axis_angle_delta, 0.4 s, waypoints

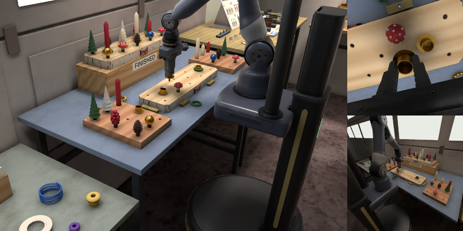R 402 107 122, 0 1 -100, 1 100 1, 26. Base. Camera -281 1282 680, 42 -76 -49, -86 -50 4

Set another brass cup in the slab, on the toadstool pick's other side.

position: -0.2 -5.9 -2.8; rotation: -0.87 0.39 0.30 0.3; gripper: 0.1
base: 0.0 0.0 0.0
